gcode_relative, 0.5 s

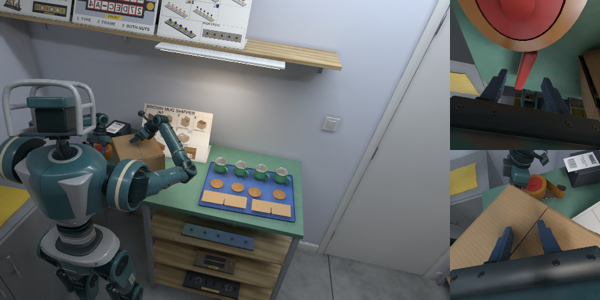R 518 31 221, 1 73 -68, 100 -1 0, 42. L 475 250 73, -48 -2 -88, 3 -100 0, 60. Base. Camera -604 -640 1104, 80 13 -59, 23 -97 10

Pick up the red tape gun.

T2 G91 G1 X0.2 Y0.5 Z-47.4 A0.0 B0.1 C-0.9 S20.0
